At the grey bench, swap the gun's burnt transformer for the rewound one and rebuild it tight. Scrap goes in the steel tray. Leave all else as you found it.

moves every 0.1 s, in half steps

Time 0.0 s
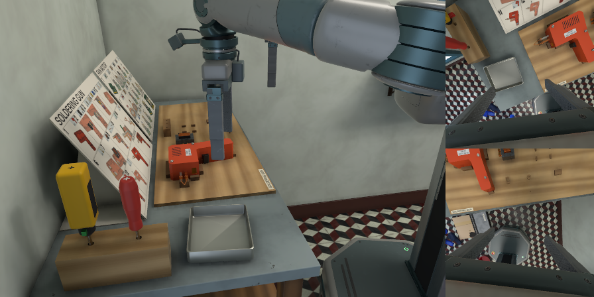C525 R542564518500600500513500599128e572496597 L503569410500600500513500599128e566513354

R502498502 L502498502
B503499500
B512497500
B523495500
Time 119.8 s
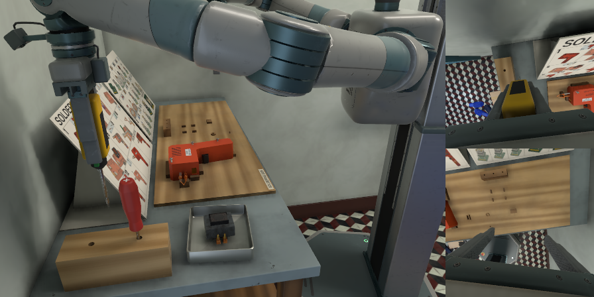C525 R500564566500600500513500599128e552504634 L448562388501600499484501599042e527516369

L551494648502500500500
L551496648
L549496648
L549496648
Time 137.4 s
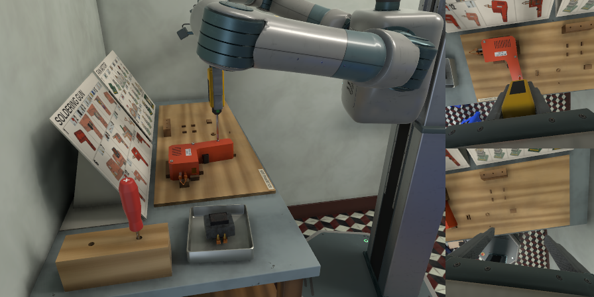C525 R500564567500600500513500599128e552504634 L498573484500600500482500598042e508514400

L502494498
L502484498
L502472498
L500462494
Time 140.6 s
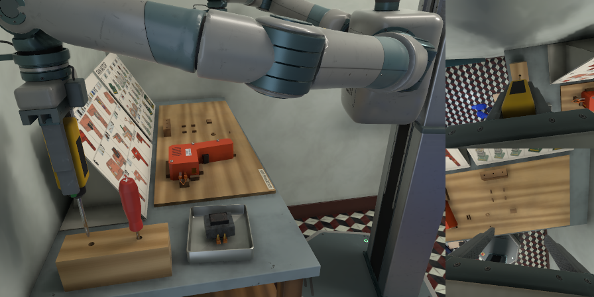C525 R500564567500600500513500599128e552503634 L442567369500600500484500599042e526518370

hold
L504494504
hold
hold
L504494504
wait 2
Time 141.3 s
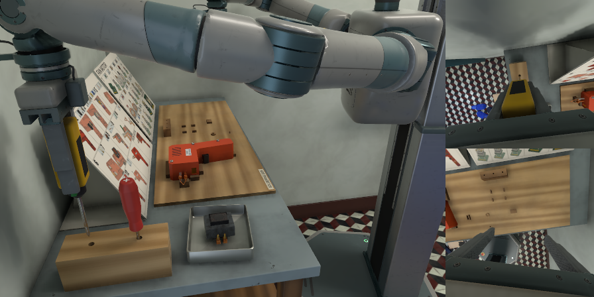C525 R500564566500600500513500599128e552503634 L442567369500600500484500599042e526518370

hold
L504504502
L504514500
L504524500
L504532500
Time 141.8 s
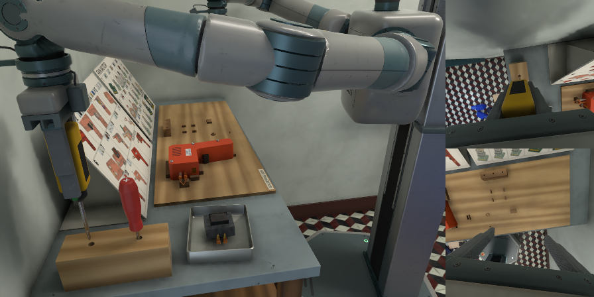C525 R500564567500600500513500599128e552503634 L443569369500600500484500599042e526519370

L504544502
L504554502
L504560502
L502556502
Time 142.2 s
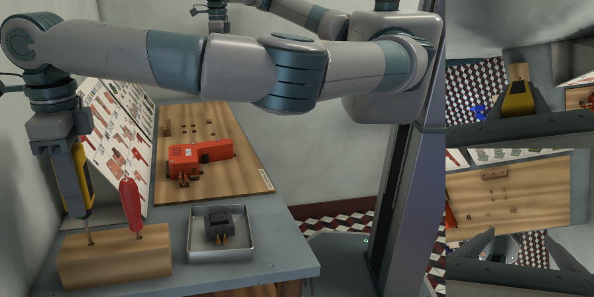C525 R500564566500600500513500599128e552503634 L443579369500600500484500599042e527524368

L504544502
L504528502
L504514502
L502504502
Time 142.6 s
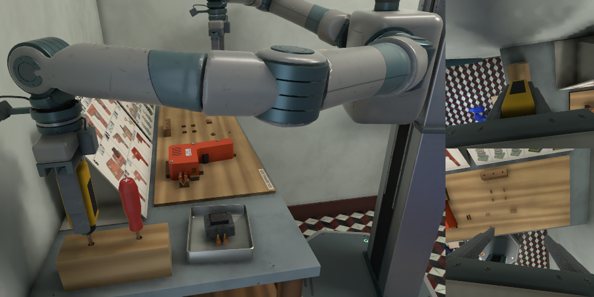C525 R500564566500600500513500599128e552504634 L443586369500600500484500599042e528527366

hold
hold
hold
L504498502500500500530
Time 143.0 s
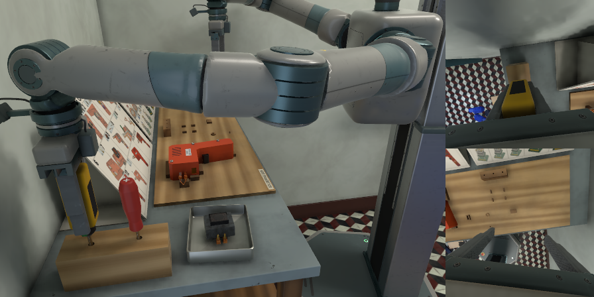C525 R500564567500600500513500599128e552504634 L443587369500600500484500599042e528527367

hold
hold
hold
L502488500
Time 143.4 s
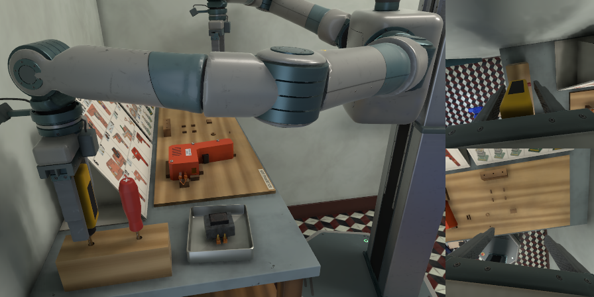C525 R500564567500600500513500599128e552503634 L443587369500600500484500599072e528527367

L502472502
L502450502
L504432502
L504416502
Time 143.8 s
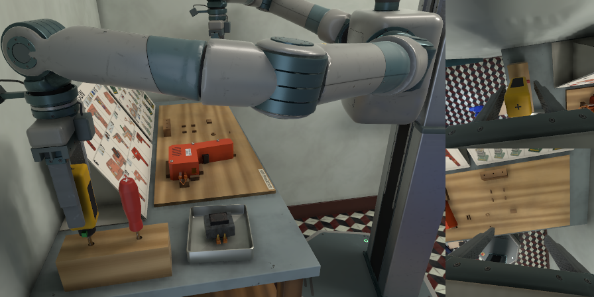C525 R500564567500600500513500599128e552504634 L443578369500600500484500599072e527524368

L504406502
L502396502e487446531
L504390502
L522406509
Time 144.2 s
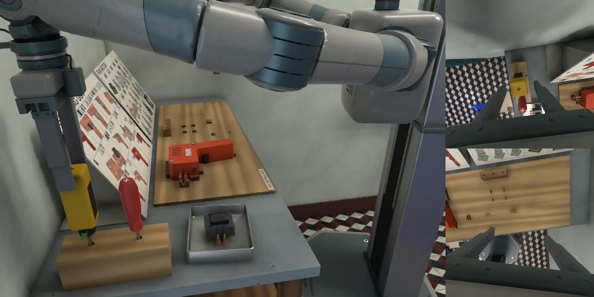C525 R500564567500600500513500599128e552503634 L443560369500600501484499599072e526515371

L553442524
L582476536
L608494545
L626498552500500500540
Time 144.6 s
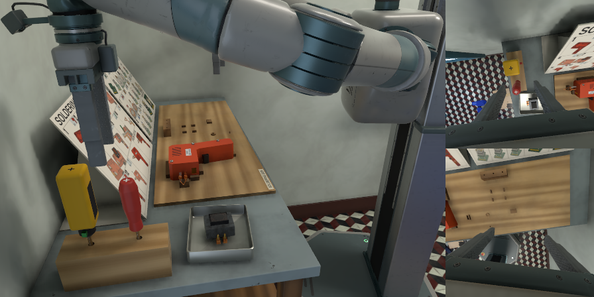C525 R500564566500600500513500599128e552503634 L457556375500600499484500599074e535514362

L630498556502500500540
L626498556502500498539
L594500542
L553500524
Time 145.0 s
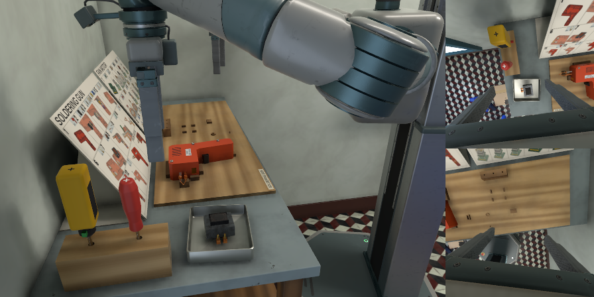C525 R500564567500600500513500599128e552503634 L476556383499600499484501599128e548518351

hold
hold
hold
hold
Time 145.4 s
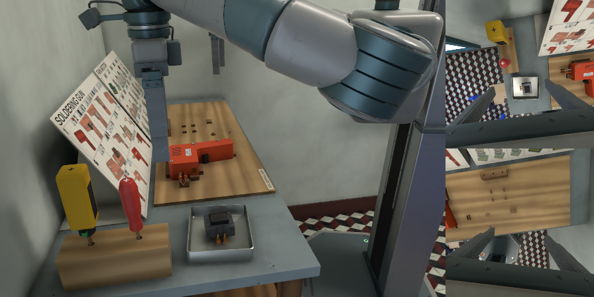C525 R500564567500600500513500599128e552503634 L477556384500600500484500599128e549519350

hold
hold
hold
hold
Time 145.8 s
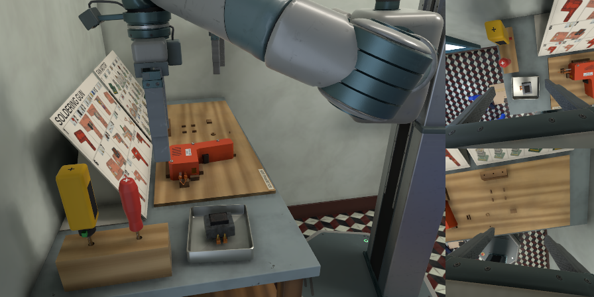C525 R500564567500600500513500599128e552503634 L477556384500600500484500599128e549519350

hold
hold
hold
hold
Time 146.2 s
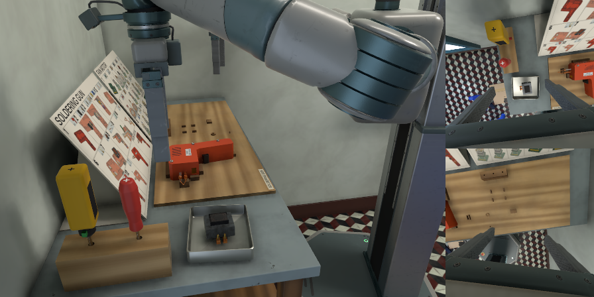C525 R500564567500600500513500599128e552503634 L477556384500600500484500599128e549519350

done
